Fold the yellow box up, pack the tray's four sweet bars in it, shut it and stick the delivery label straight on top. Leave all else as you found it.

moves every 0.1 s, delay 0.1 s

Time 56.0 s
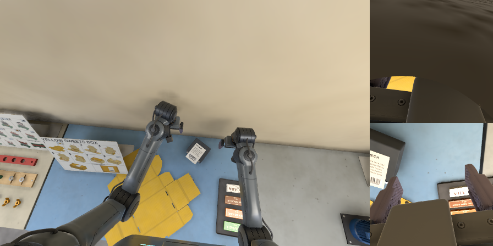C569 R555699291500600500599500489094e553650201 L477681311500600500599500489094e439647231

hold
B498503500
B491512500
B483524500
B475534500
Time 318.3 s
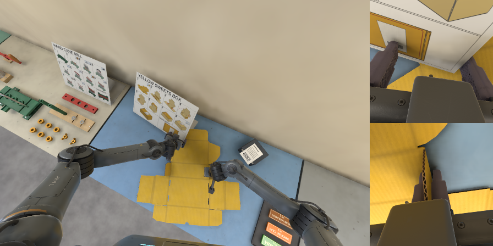C569 R538735259496600503600504493007e603639217 L490728313517584551590507458094e410630262

hold
hold
hold
hold
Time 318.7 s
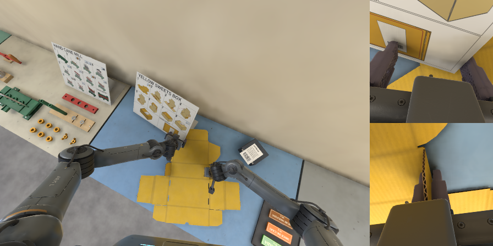C569 R537734260496600503600504492007e601638217 L489727314516584551590508457094e409628263

R513507482
hold
hold
hold
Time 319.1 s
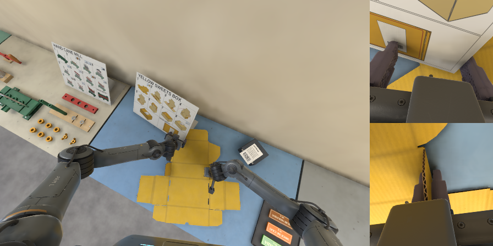C569 R538735259497600503600503493007e603639217 L490728313517584551590507458094e410630262

hold
hold
L487508517
hold
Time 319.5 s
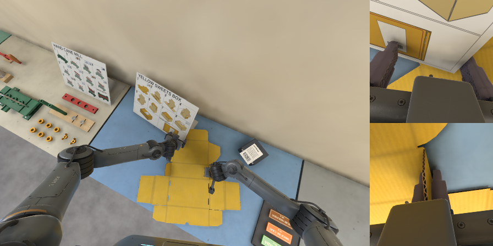C569 R539735259497600503600504493007e603639217 L490728313517584551590508458094e410629262

hold
hold
hold
hold
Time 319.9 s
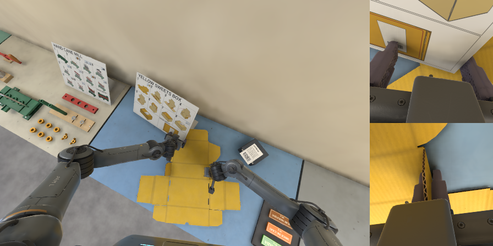C569 R539735259497600502600503493007e602639217 L490728313517584551590507458094e410630262

hold
hold
hold
hold
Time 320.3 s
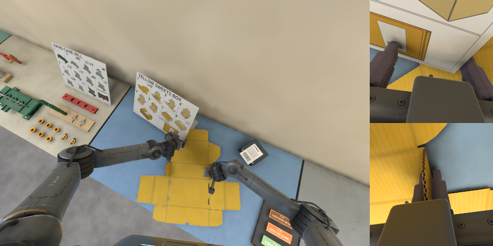C569 R539735259497600503600503493007e603639217 L490728313517584551590507458094e410629262

hold
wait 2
R513508482
hold
hold
